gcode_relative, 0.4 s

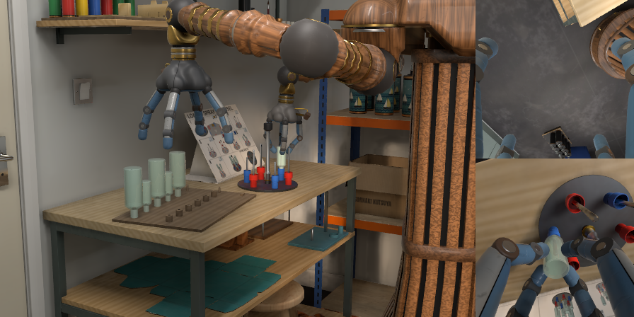R 459 -495 950, 6 2 -100, 96 27 7, 32, tips 0 -24 179, 26 0 179, 0 28 179, -26 0 179. L 503 446 1136, 0 0 -100, 0 -100 0, 195, tips 0 110 179, 110 0 179, 0 -110 179, -110 0 179. Base. Camera -25 1847 1357, 27 -95 -18, -96 -27 0

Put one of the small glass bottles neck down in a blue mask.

T1 G91 G1 X-0.2 Y0.0 Z20.7 A0.0 B0.0 C0.0 S43.3
T1 M100 (thumb) 0.0 -8.2 0.3
T1 M100 (index) 7.0 0.0 0.4
T1 M100 (middle) 0.0 6.1 0.4
T1 M100 (ring) -6.1 0.0 0.5
